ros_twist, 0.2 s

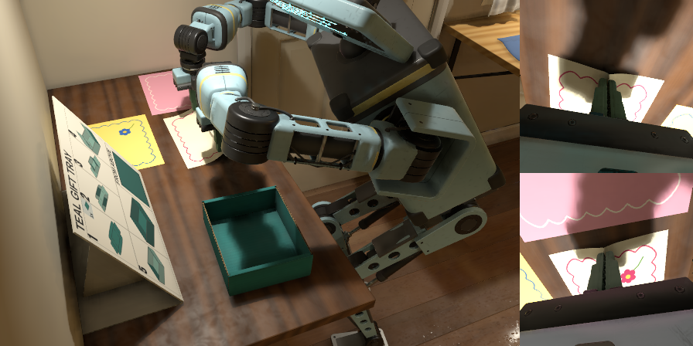R 534 -242 34, 0 0 -100, -95 -30 0, 2. L 466 -37 35, 0 0 -100, 95 30 0, 2. Base. Camera 473 998 823, -8 -76 -65, -100 9 2

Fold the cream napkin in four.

right_twist: {linear: {x: 0.005, y: 0.015, z: 0.084}, angular: {x: 0.00, y: 0.00, z: 0.00}}
right_gripper: {position: 0.002}
left_twist: {linear: {x: 0.008, y: 0.018, z: 0.089}, angular: {x: 0.00, y: 0.00, z: 0.00}}
left_gripper: {position: 0.003}
cmd_vel: {linear: {x: 0.000, y: 0.000}, angular: {z: 0.00}}
